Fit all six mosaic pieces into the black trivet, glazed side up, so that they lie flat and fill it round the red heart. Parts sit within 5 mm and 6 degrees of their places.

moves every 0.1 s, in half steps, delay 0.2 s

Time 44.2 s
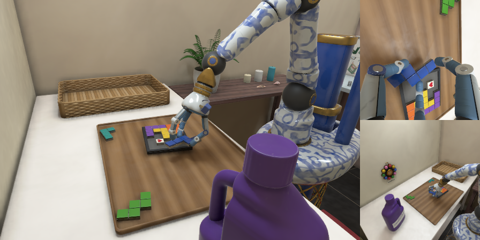C525 R504596420464588468409475533063t500465646i537521646m464519647e590492451

R472500524500462502500
R472500522500462502500
R474502523500462502500
R474502525500462500500
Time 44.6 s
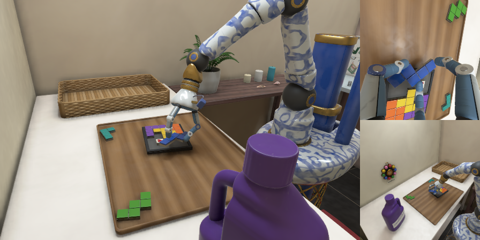C525 R498596425475588459403475506063t500465646i537521646m464519647e581495451

R472502524500464500500
R472504522500464502500
R472504522500464502500
R472504522500462502500
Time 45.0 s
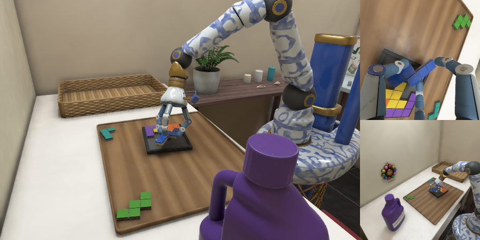C525 R492596430487588454406474478063t500465646i537521646m464519647e570500452

R472508522500464502500
R474510523500464502500
R476510521500468500500
R479512518500472500500
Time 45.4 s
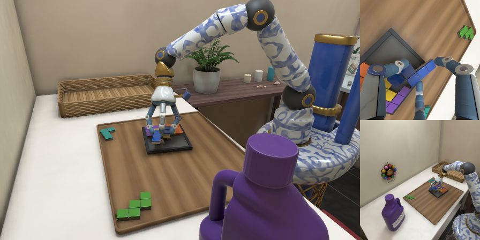C525 R486598435501588452418473449063t500465646i537521646m464519647e557509455

R485514511500480502500
R490516508500488502500
R495510505500494500500
hold
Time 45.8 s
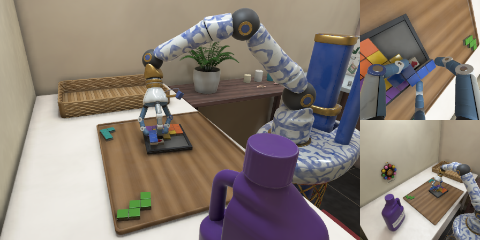C525 R482601439510588453429473435063t500465646i537521646m464519647e551514456

hold
hold
hold
R502502500497500503500
R502504500496500507500
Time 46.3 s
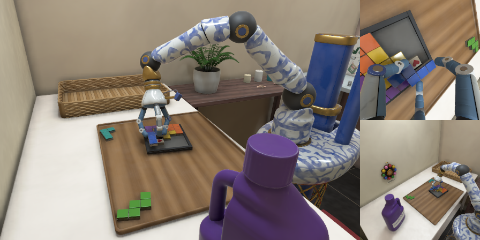C525 R482602439511588453430473433063t500465646i537521646m464519647e549516457

R502506500
R500506500500500502500
hold
hold
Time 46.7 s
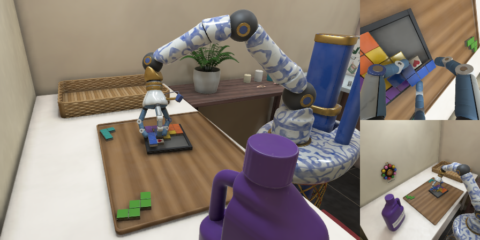C525 R482603439508587452431470434063t500465646i537521646m464519647e550515457

hold
Rt500501501m503499500
R501498502t500501500m501500500
R501496502t500499500i501501500m499500500
R500496500t500499499i502501500m498500500
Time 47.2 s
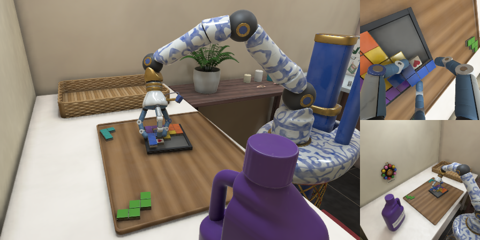C525 R482603439508587452431470434063t500465646i537521646m464519647e550515457

Rt500498500i503502500m498500500
R500496500t500495500i502501500
R500490500t500495500i500499500m500501499
R500482500t500496500i498499500
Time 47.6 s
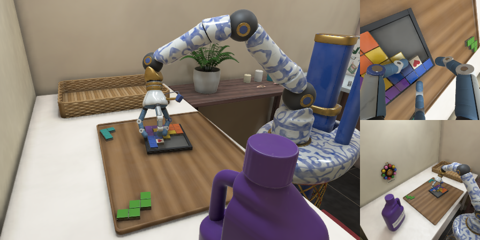C525 R482603439508587452431470434066t500463646i539522646m463520647e550514458

R500476500
R500474500t500498501m500501500
R500484500
hold
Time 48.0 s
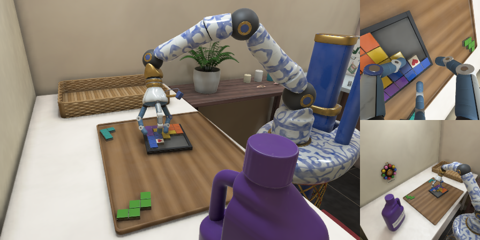C525 R482599439508587452431470434070t500458646i538522646m463521646e551513458

hold
R500492475496502499500
R498484448491502496500
R496484421487504495500
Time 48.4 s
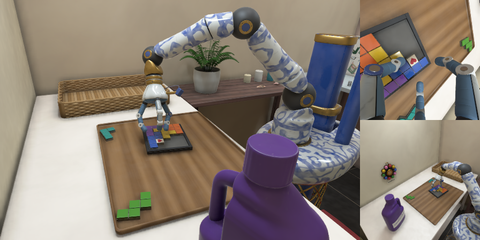C525 R482597439508587452432470434071t500457647i538522646m463521646e552513458

R494488404485506494500
R494492394483506492500
R495496392481504491500
R492500393481504493500
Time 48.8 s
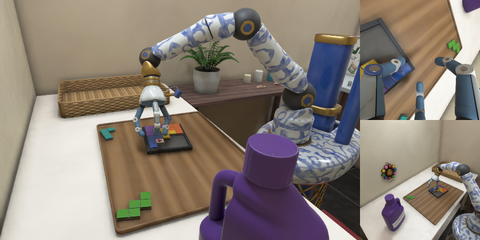C525 R481594423509583444428467439071t500457647i538522646m463521646e551513454

R494502394481506493500
R494504394481508493500
R495506392481506495500
R492510393481506495500
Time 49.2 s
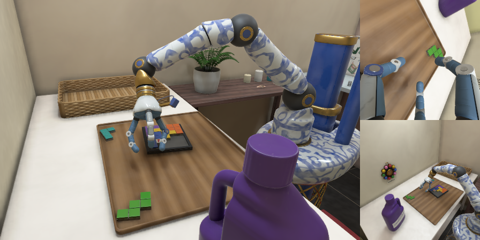C525 R480594399512574434424464446071t500457647i538522646m463521646e548518449

R494516396481506495500
R494522406482506496500e483538467
R495524419484506496500
R497528444488504497500
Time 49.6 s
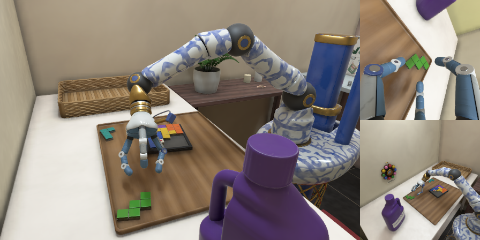C525 R479596375513563424420461454071t500457647i538522646m463521646e544525443

R497528469
R498516489
R500504498
hold
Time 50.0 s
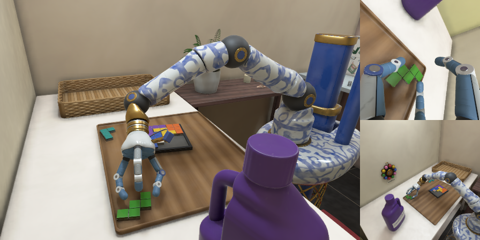C525 R479602362513557419418459459071t500457647i538522646m463521646e541532438

hold
R500516500498500500500
R500528500
R498528500
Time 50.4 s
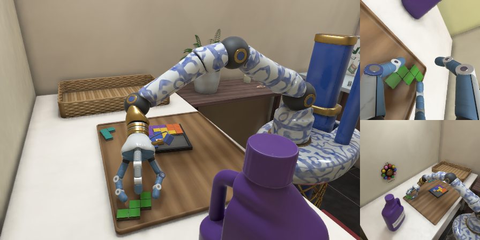C525 R479602362512557419418459459071t500457647i538522646m463521646e541532438

R500520500
R502512500
hold
hold
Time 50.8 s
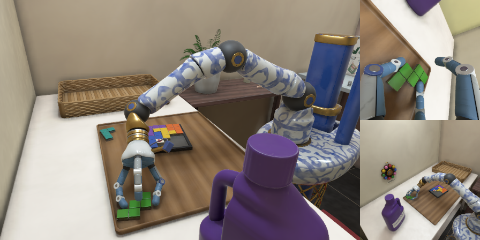C525 R479608362512556418418459460071t500457647i538522646m463521646e539535438

hold
Rt500510500m506496500
Rt500512499
hold
R500500500m506496500
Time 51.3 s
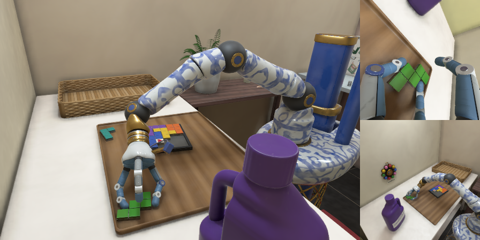C525 R479608362512556418418459460066t500462647i538522646m465520647e539535438

Rm508494499
hold
Rm509491497
Rm508490497
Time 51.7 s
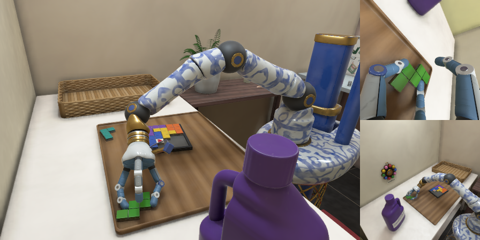C525 R479608362512556418418459460063t500464647i538522646m467521647e539535438

Rm508489497
hold
hold
R500492500
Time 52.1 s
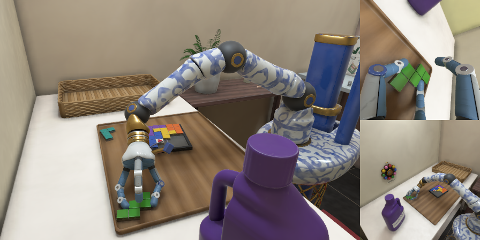C525 R479608362512556418418459460063t500463647i538522646m467519647e539535438

R500482500
R500468502
R500462502
R500474500
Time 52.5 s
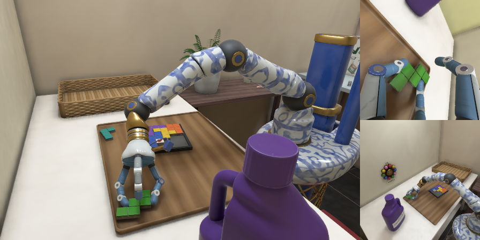C525 R479606362512556418418459460063t500463647i538522646m467519647e540535438

hold
R500498500
hold
hold
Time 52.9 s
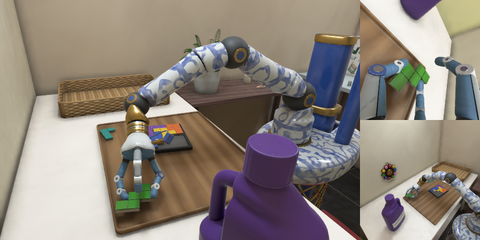C525 R479601362512556418418459460063t500463647i538522646m467519647e541532438

hold
R504490519
R511480542
R517476568500498500500
R519480583500496500500
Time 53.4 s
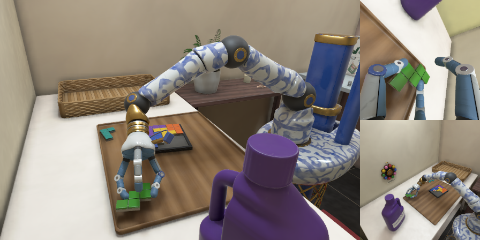C525 R479601363512556418418459460063t500463647i538522646m467519647e541531439

R521486593500496500500
R522490596500496498500
R522492596500496498500
R522494596500494500500e511480533
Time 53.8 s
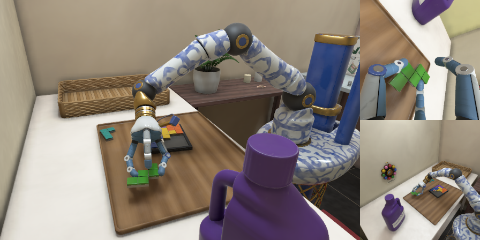C525 R483597380513556418419458459063t500463647i538522646m467519647e545523448

R522494596
R522498596500496498500
R522500596499496498500
R520504595500494498500
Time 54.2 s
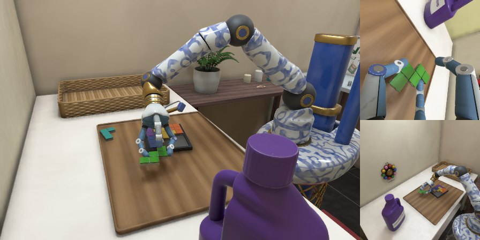C525 R488595401515556418420458457063t500463647i538522646m467519647e548517456

R520506595500494500500
R521510593
R519514583500496498500
R515518565500496498500
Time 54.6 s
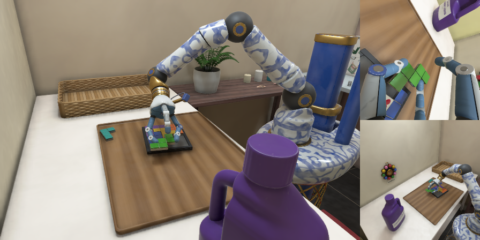C525 R492596422518555419421459455063t500463647i538522646m467519647e549516465

R508520543
R505520524
R502512509
R501504502
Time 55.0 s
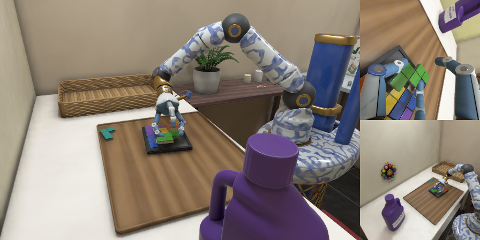C525 R495600437520555419421459453063t500463647i538522646m467519647e548518471

hold
hold
R500502500500498500500
R500504500500498498500
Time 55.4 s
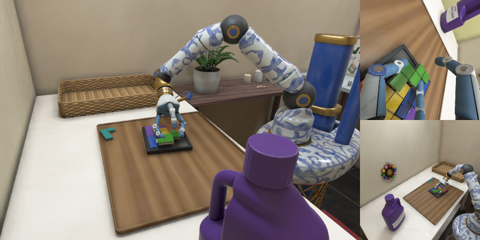C525 R496601438520555419422459453063t500463647i538522646m467519647e547519471

R498506500
hold
hold
hold
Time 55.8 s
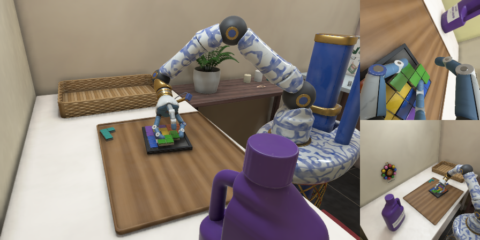C525 R496602438521555419422460452063t500463647i538522646m467519647e546520471

Rt500503499m501499500
Rt500501500m501500500
Rt500499500i501501500m499500500
R500498502t500498500i502501500m499500500
Rt500497500i503502500m498500500
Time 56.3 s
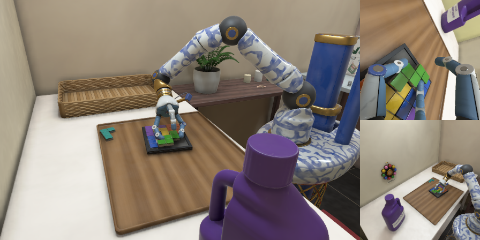C525 R496602438521555419422460452064t500463647i538522646m466520647e546520471

R500496500t500495500i503502500m497502500
R500490498i501501500
R500482500i499499500
R500476500i498498500
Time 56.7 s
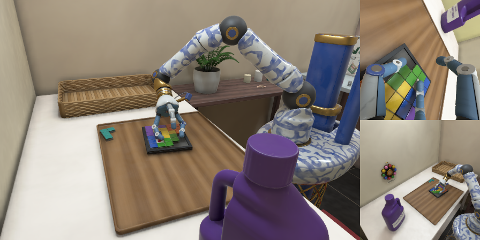C525 R496602439521555419422460452071t500458647i540524646m464521647e546520471

R500474500i497498500
R500482500
hold
Rm500500499
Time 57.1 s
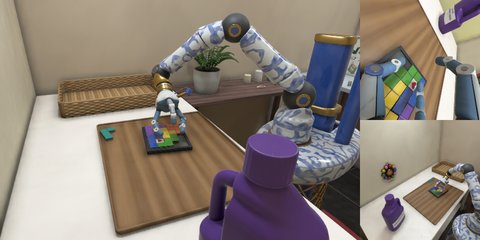C525 R496597438521555419422460452071t500457647i538522646m463522647e548517471

hold
R498498500500502500500t500498499i502501500m498501499
R485492503502510500500t500492499i507504500m492504500
R472486506506516501500t500487499i511507500m488507500
R457486508510524502500t500487500i512507500m488507500
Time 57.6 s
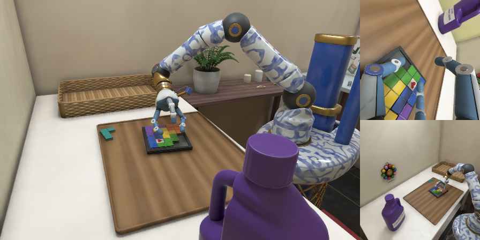C525 R495596438521555419421460453071t500456647i538522646m463522646e548517471

R446488510514530503500
R440492512514534501500i504502500m496502500
R440496512514534501500
R440496510515534499500
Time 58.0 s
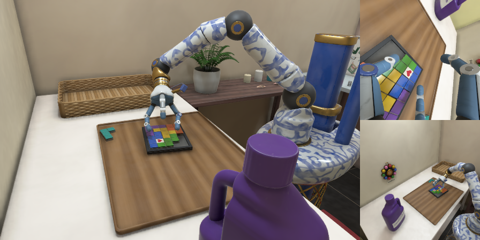C525 R486594440506561421415462464099t500442646i550529647m451529646e550515470

R440496510515534499500
R440498512515536499500
R438500510515536497500
R438502510513534497500e492508471
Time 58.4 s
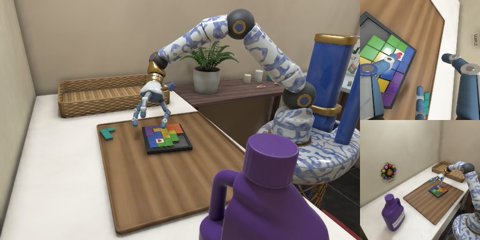C525 R472593443487569429408465483101t500441646i551529647m449529646e551514467

R438502510513534497500
R438504510514534495500
R438504510514534493500
R438508512512536493500
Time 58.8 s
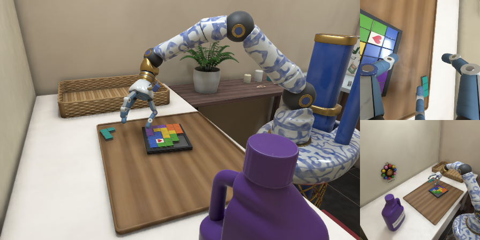C525 R458593445472576441405468504101t500441646i551529647m449529646e549516462

R438510512512536493500
R438512512512534493500
R438514512512534493500
R442518511510532492500
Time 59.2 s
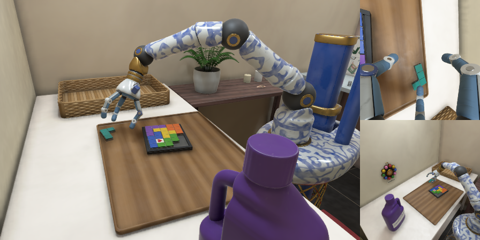C525 R444595448464583457407473525101t500441646i551529647m449529646e544522457

R451522509508526494500
R464524506505520495500
R479524503503512497500
R489516502502506500500
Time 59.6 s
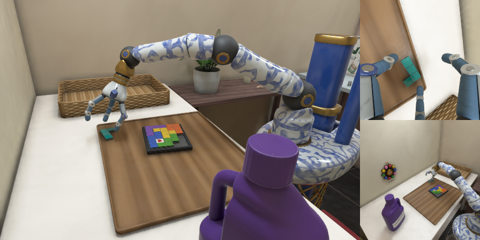C525 R432598450461588471413476544101t500441646i551529647m449529646e536535455

hold
hold
hold
R502514500
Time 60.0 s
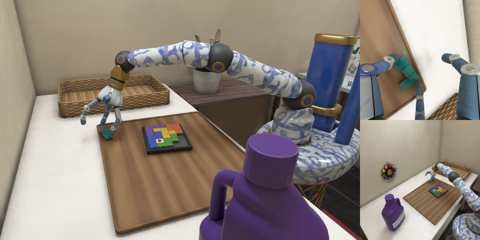C525 R429602451461588475416476549101t500441646i551529647m449529646e534540454

R502528500
R500528500
R500522500
R502512500
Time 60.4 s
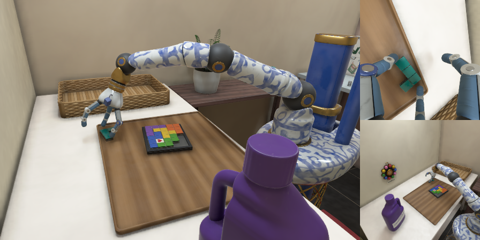C525 R429605451460588475416476549101t500441646i551529647m449529646e534540454

hold
hold
hold
R500500500498500500500t500510500m509495500
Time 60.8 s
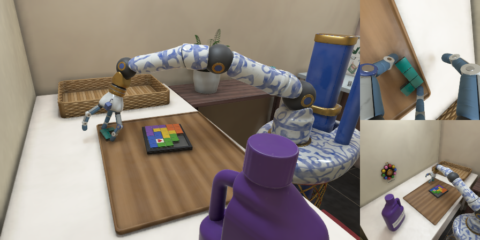C525 R429608451460588475416476549101t500441646i551529647m449530646e533540454

Rm511493500
hold
Rt500509500
Rm505494500
hold
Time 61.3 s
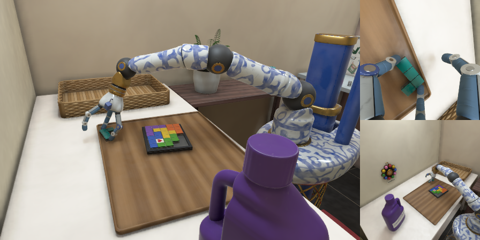C525 R429608451460588474416477549094t500447647i551529647m455528647e533541454

hold
hold
Rm506493500
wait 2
R500492500
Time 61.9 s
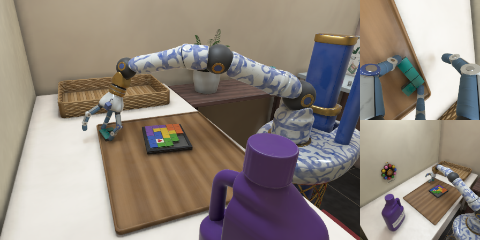C525 R429608451460588474416476549094t500449647i551529647m454529647e533541454

R500482500
R500468500
R500460500
R500472500
hold
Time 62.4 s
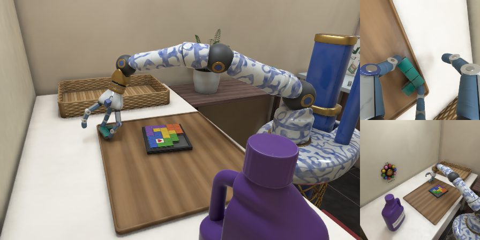C525 R429604451460588474416476549094t500449647i551529647m454529647e534540454

hold
hold
R510492500500490500500
R519486498500480500500
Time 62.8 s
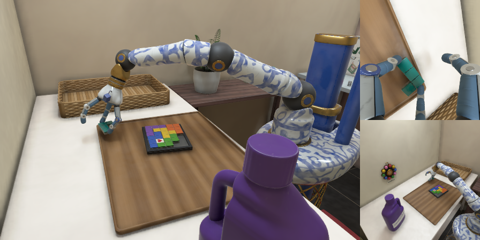C525 R429601451460588474416476549094t500449647i551529647m454529647e534539455

R527484498500472500500
R533488498500466500500
R535490498500462500500
R536490496500462500500
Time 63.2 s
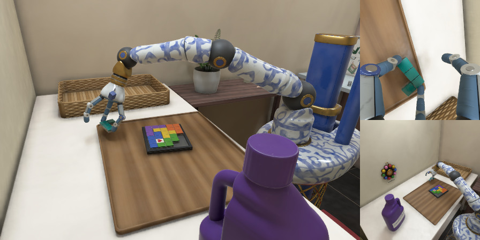C525 R433599450464588470410476537094t500449647i551529647m454529647e535536456

R535492498500462500500
R536494496500462500500
R536494496500462500500
R535494498500462498500e499504506
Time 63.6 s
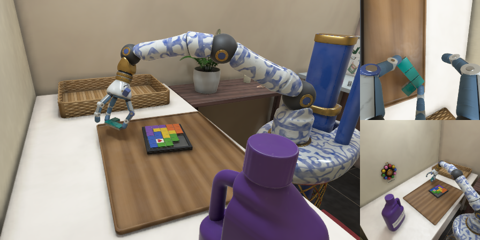C525 R441597450474588461404476510094t500449647i551529647m454529647e537533460

R535496498500464498500
R536498496499464498500
R536496496498462500500
R533496498500462500500
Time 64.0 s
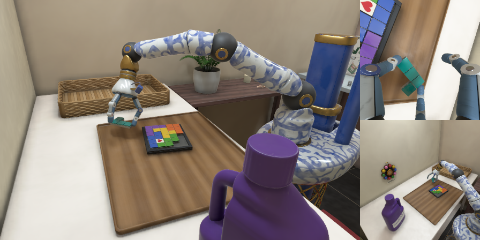C525 R449596449486589456405476483094t500449647i551529647m454529647e537532461

R534496496500462500500
R536496496500462500500
R536496496500462500500
R536498496500462500500
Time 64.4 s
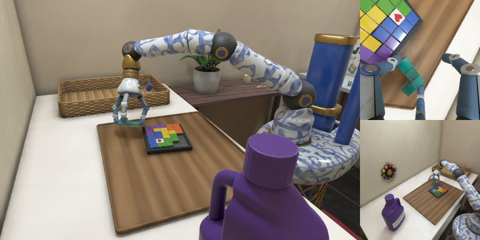C525 R457596448499588453413476456094t500449647i551529647m454529647e537532463

R536498496500464498500
R536498496500464498500
R534498496500462500500
R534498494500462500500
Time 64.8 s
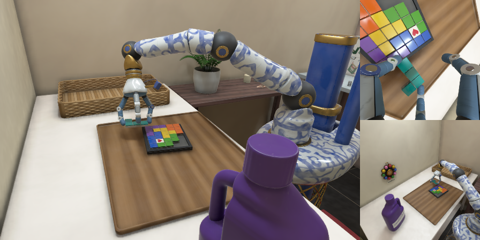C525 R465595448512588455429476434094t500449647i551529647m454529647e537531463

R536498494500462500500
R538498497500462500500
R536500496500462500500
R536500494500462500500
